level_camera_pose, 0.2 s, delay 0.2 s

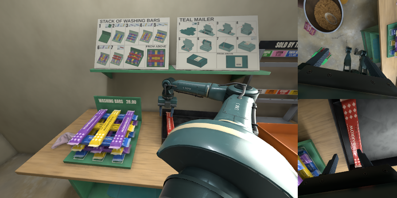R 111 375 538, 0 100 1, 99 0 -12, 59. L -454 146 -53, 0 100 0, 57 0 82, 110. Base. Head -55 26. Camera 507, 0 44 90, 100 0 0
R528594384500600501599500488059 L387537237500600500557500582110 B500500500 E500500

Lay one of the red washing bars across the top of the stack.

R538599388500600501599500487059
